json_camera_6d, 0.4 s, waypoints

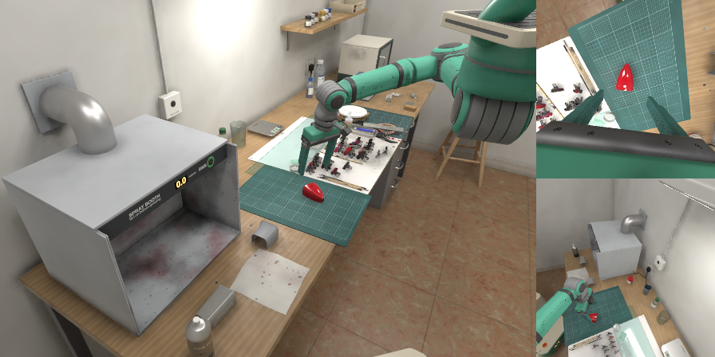R 160 -42 1216, -10 74 66, -84 29 -45, 100. Camera 770, 1 -83 -56
{"arm": {"position": [0.160, -0.042, 1.216], "rotation": [0.531, 0.602, -0.596, -0.842, 0.294, -0.453], "gripper": 0.100}}

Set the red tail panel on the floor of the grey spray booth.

{"arm": {"position": [0.165, -0.023, 1.230], "rotation": [0.555, 0.602, -0.574, -0.825, 0.308, -0.475], "gripper": 0.100}}
